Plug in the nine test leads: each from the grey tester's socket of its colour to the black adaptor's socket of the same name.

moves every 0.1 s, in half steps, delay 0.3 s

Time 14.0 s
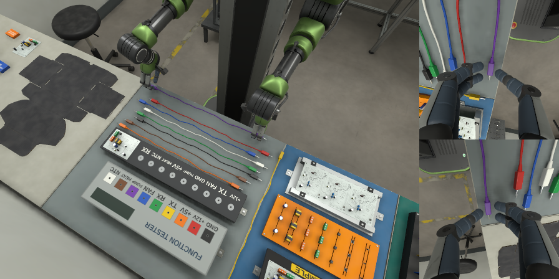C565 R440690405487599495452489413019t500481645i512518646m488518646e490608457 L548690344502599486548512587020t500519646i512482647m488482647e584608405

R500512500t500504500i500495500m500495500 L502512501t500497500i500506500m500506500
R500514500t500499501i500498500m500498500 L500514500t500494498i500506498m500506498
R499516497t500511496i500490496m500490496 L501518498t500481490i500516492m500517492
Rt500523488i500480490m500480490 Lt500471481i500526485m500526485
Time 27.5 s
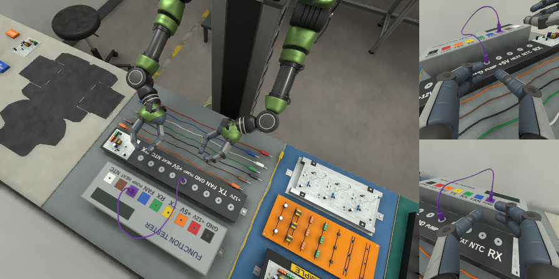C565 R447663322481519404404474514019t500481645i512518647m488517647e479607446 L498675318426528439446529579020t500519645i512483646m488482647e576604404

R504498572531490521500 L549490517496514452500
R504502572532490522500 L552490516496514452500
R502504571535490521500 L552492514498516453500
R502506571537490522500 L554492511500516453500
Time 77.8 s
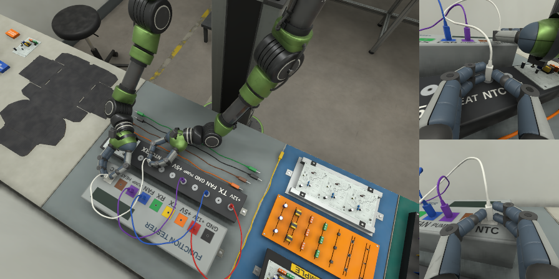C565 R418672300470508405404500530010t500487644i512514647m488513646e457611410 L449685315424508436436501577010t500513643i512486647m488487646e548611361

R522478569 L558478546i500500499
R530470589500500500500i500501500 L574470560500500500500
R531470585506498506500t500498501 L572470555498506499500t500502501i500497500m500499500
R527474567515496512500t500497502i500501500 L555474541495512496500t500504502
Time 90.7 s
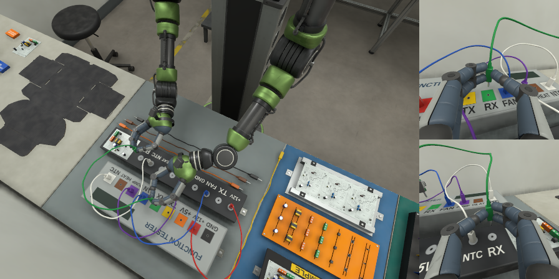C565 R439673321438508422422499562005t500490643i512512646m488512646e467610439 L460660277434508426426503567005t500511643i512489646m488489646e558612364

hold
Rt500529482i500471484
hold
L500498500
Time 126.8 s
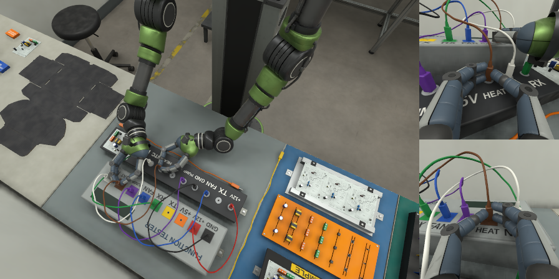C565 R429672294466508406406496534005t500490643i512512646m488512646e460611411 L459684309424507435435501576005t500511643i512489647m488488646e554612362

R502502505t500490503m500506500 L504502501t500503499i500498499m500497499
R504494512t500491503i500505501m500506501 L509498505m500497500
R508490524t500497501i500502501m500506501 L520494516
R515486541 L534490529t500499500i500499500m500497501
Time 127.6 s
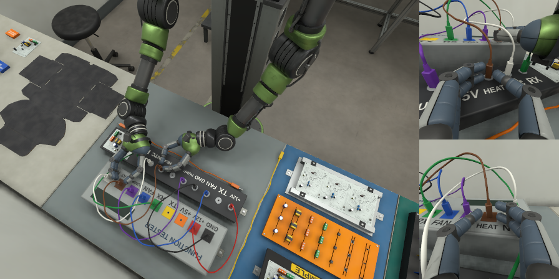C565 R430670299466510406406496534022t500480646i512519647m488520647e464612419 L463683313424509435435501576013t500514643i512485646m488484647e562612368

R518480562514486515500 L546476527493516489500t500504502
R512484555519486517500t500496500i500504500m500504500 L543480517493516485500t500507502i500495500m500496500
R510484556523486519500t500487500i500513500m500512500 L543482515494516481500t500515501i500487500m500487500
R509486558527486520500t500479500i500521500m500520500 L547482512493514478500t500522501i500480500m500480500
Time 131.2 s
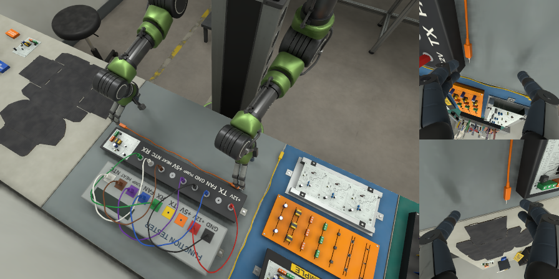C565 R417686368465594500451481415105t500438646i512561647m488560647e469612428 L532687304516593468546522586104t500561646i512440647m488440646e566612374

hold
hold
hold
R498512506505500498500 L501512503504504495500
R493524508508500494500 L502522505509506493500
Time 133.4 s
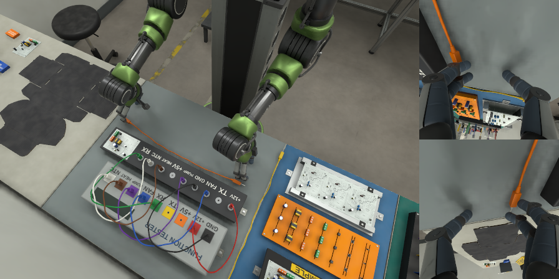C565 R419691375468595506452490413063t500465646i512556646m488533647e469612428 L534692309520594473550514585071t500544646i512455647m488456647e567612374

R480482448476494477500t500515494i500483500m500489496 L466482477510506531500
R481484446475494474500t500505500i500493500m500496500 L474488482509504522500
R482484449477494475500t500503501i500489500
R487488464483496481500i500488500
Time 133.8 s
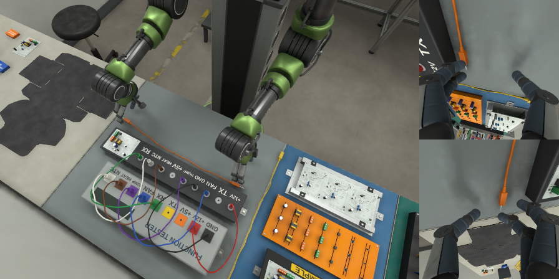C565 R417688369476597496452485413044t500476645i512554647m488522647e468612425 L530688306508596475550518585082t500550645i512451647m488451646e566612373

hold
Ri500488500
Ri500488500
Ri500488500
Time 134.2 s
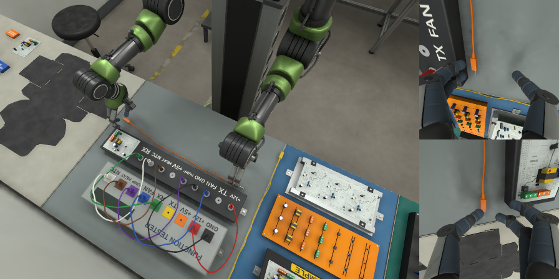C565 R415686360489598484453481414030t500481645i512539647m488518647e465612421 L527687304500598478550519585082t500550645i512451647m488451646e565612373

Ri500487500
Rt500512496i500493498m500491497
Rt500501500i500497500m500499500
R502500501t500498500i500498500m500501500
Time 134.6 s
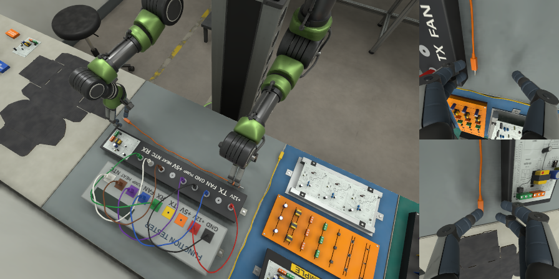C565 R415685360489598483453480414024t500481645i512525647m488518647e465612421 L527687304500598478550519585082t500550645i512451647m488451646e565612373

Rt500494502
hold
R502500501
hold
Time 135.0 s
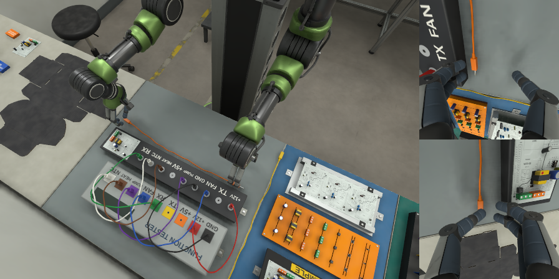C565 R415686360489598483453480414018t500483645i512519647m488516646e465612421 L527687304500598478550519585082t500550645i512451647m488451646e565612373

hold
R504496508496502505500 L503496503493500502500t500508500i500491500m500491500
R505490515490504509500 L507492505487498502500t500511500i500488500m500488500
R509488518489508513500 L511488506479494499500
R507490515490514516500 L514488507477490494500
R505496510499516510500 L517494506480488484500
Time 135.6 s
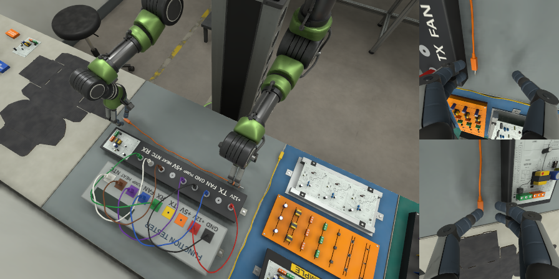C565 R415686360488598483452479415020t500481646i512518647m488518646e466612423 L527687304500597476550521584090t500554646i512447647m488447647e566612374

R504504508509518505500 L515502505488486479500
R501508503513516498500 L510508501497488478500
R499508502514512496500 L506508500504490482500
L504506501505494487500
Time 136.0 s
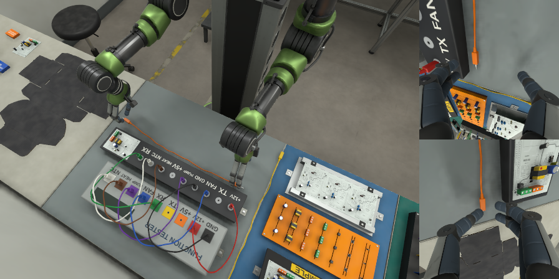C565 R416684362480596480448472419020t500481646i512518647m488518646e469612426 L530685305506594465546528584104t500561646i512440647m488440647e569611377

R501502503
hold
hold
hold
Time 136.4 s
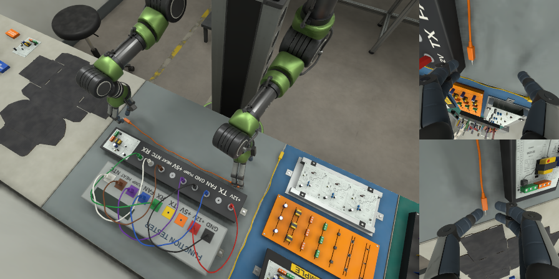C565 R416686363480597488443479421020t500481646i512518647m488518646e467612424 L531687305517593467544523587104t500561646i512440647m488440647e567612374

hold
L502514501505502498500
L504526501510504495500
L504532501513502494500
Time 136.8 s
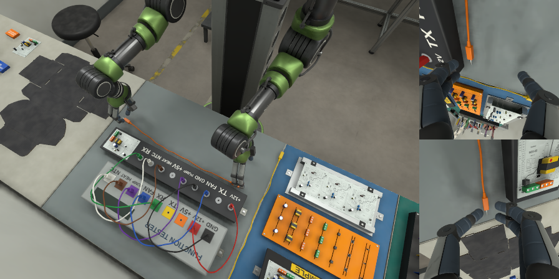C565 R416686363480597488442479421020t500481646i512518647m488518646e467612424 L531687305518593467544522587104t500561646i512440647m488440647e566612374

L504530501513502494500
L503522503
L503514503505500498500
L505512510
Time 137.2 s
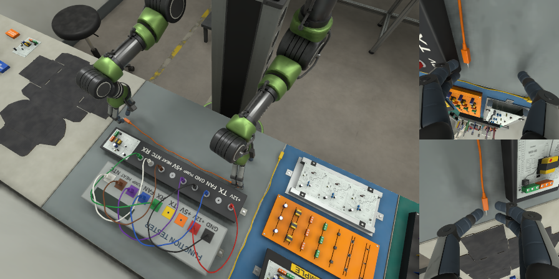C565 R416686363480597488443479421020t500481646i512518647m488518646e467612424 L531691305520594472546517587104t500561646i512440647m488440647e564612370

L509510516t500496500i500504500m500504500
L512508519497500503500t500488500i500512500m500512500
L513506522t500488500m500512500
L513504524t500488500i500501500m500512500
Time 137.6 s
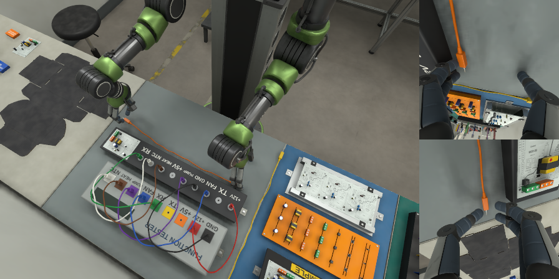C565 R416686363480597488442479421020t500481646i512518647m488518646e467612424 L532692306522594476547512588102t500559646i512439647m488440647e563612369

L513504522t500487500i500498500m500512500
L512504519t500487500m500512500
L510502514t500488500m500512500
L504494506495500502500t500489501m500512500
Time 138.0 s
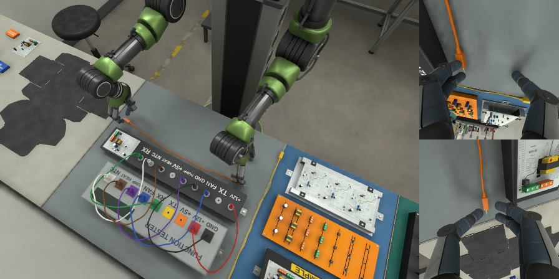C565 R416686363480597488443479421020t500481646i512518647m488518646e467612424 L533692309521595475547512588081t500546645i512444646m488453646e565612372

L497484497492500506500t500497500i500507502m500501500
L483476481497502516500t500489497i500517502m500507498
L468472465502504524500t500472490i500532499m500522494
L457474453508506531500t500464484i500537495m500530491
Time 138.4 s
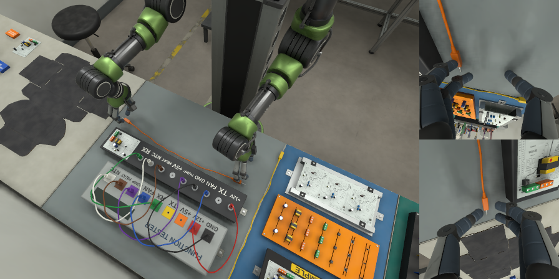C565 R416686363480597488443479421020t500481646i512518647m488518646e467612424 L534692311520594474546514587063t500533646i512440646m488467647e567612374

L454476452510506531500t500507503i500498499m500498502
L466482465506504524500i500493501
Li500497502
Li500508500
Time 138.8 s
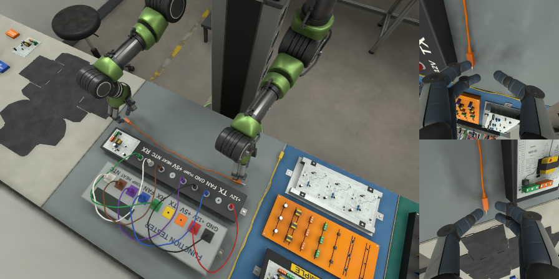C565 R416686363480597488443479421020t500481646i512518647m488518646e467612424 L529688305507597475546519587008t500505635i512473645m488488641e565612372

L500498500
Lt500501500
hold
L501506503503498499500
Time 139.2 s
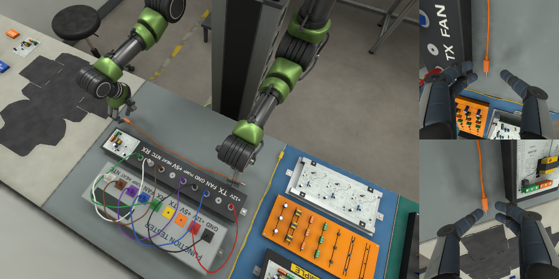C565 R416686363480597488443479421020t500481646i512518647m488518646e467612424 L525686302499597477546521587043t500530646i512468647m488471647e563612371

L502520507508492496500
L503530510510490495500
L502532507511492493500
L502526505510496495500
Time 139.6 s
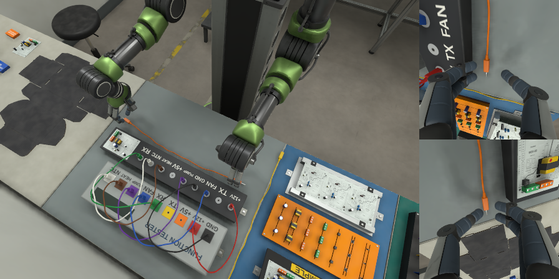C565 R416686363480597488443479421020t500481646i512518647m488518646e467612424 L525687302500597478545520587043t500530646i512470647m488471647e563612370

L501516503
L504510506t500491500i500508500m500509500
L507504511t500496499i500503499m500503499
L509500516t500494498i500504499m500504499
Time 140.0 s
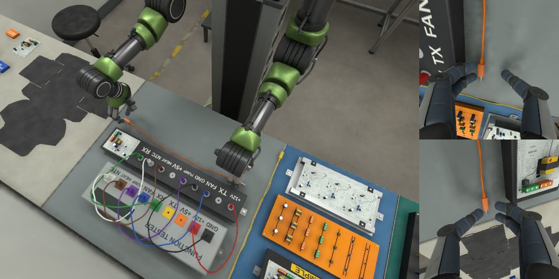C565 R416686363480597488443479421020t500481646i512518647m488518646e467612424 L525692303504599484542513590043t500530646i512470647m488471647e561612366

L510500520t500499499
L507494517497500501500t500495499i500506499m500505499
L504486508495500502500i500505500
L498478495492500504500t500497500
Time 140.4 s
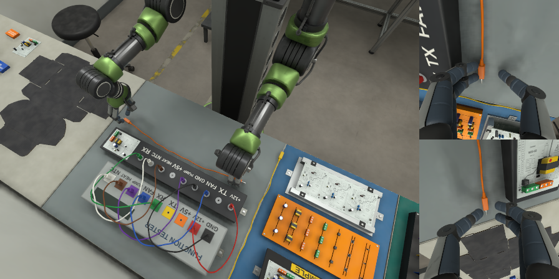C565 R416686363480597488443479421020t500481646i512518647m488518646e467612424 L526692304504599484542513590033t500524644i512474646m488475646e562612368

L493472485492500506500t500497500i500503500m500503500
L491474482494502506500t500496500i500504500m500504500
Lt500500502i500501501m500500502
L498492493t500495499i500505499m500504499
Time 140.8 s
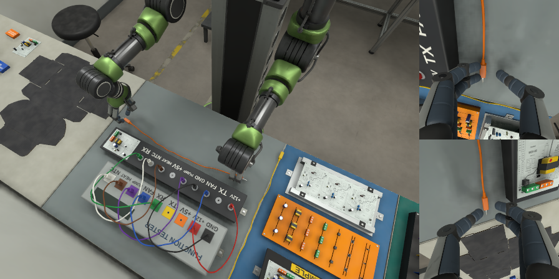C565 R416686363480597488443479421020t500481646i512518647m488518646e467612424 L526690305502598482542516590025t500521644i512478646m488479645e563612370

L501496498499500502500t500481492i500516495m500515495
Lt500497499i500503499m500503499
Lt500506503i500497502m500497502
R501502503503500499500 L502502501t500512505
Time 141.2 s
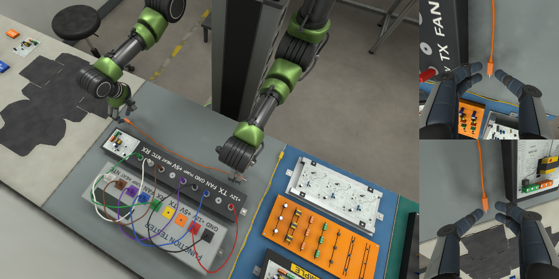C565 R416686363480597488443479421020t500481646i512518647m488518646e467612424 L525688303500598480542518589018t500517644i512482646m488482646e563612370

R504514499506502496500 L500510500503498499500
R506528496510502491500 L500520500506496496500
R506538496512502489500 L499526497510494495500
R503538497512502489500t500505500i500496500m500496500 L499528497510494495500t500496500i500504500m500504500
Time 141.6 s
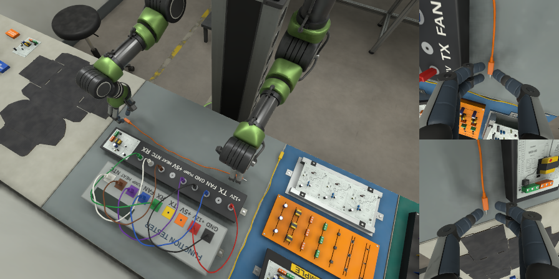C565 R416686363481597489442480421020t500481646i512518647m488518646e467612423 L526688303500598480542519589018t500518645i512483646m488483646e563612370

R502530501i500495500 L499522497508496496500t500495500i500505500m500505500
R501520503506500496500t500505500i500495500m500495500 L502518501505498498500i500505500m500505500
R503512503t500506500i500495500m500495500 L501512503t500495500i500506500m500505500
R501512503t500505500i500495500m500495500 L501512503t500495500i500505500m500505500
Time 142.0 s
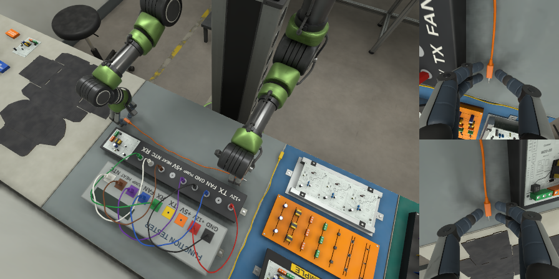C565 R416692362486599496440488421016t500483646i512517647m488516646e463612418 L525692302503599485539513591017t500517645i512483647m488484647e560612365

R500514500t500505498i500495498m500496498 L502514501t500501500i500501499m500501499
R500516500t500517491i500484493m500484493 L501516498t500488495i500511495m500511495
Rt500528482i500474486m500475487 L501516498t500476487i500522489m500522489
R499514497t500531479i500472484m500472485 Lt500468479i500528485m500528485
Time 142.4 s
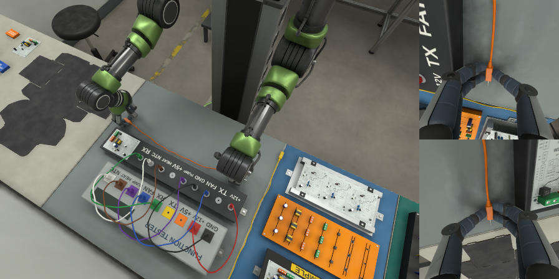C565 R417693363487599497440490420008t500488646i512514648m488514647e462612417 L525693303504599486539511591009t500513645i512487648m488487647e559612364

R499504497t500530480i500472485 L499506497
R501492498497500501500 L499492497497500501500t500470481
R501476498494500506500t500529482i500473486 L498476499492500504500
R503460497488500509500 L497462501487500506500
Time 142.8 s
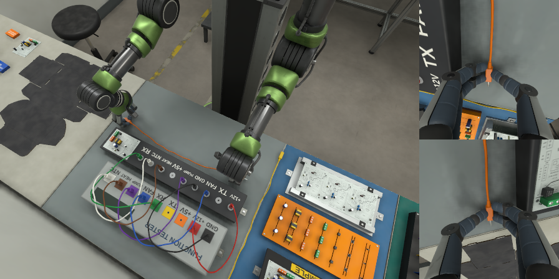C565 R417694363487599497440490420005t500490643i512512646m488512646e462612417 L526694303504599487539511591005t500511643i512489646m488489646e559612364

R506454500486500510500 L498454506483500507500
R509456503486500510500 L499456508485500507500
R508470503 L500470506490500505500
L499484504
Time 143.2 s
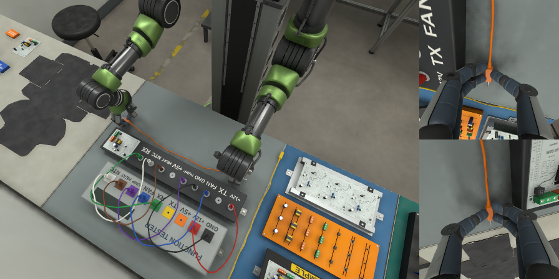C565 R417690362484599494441485421005t500490643i512512646m488512646e465612421 L525690302502598483539515591005t500510643i512488646m488489646e562612368

hold
R498498499
hold
hold
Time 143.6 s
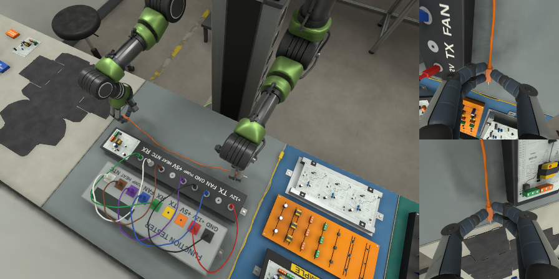C565 R418685362481597489441479422005t500490643i512512646m488512646e467612424 L525685303499597477538522590005t500510643i512488646m488489646e564612371

hold
hold
R501498503 L503500503
hold
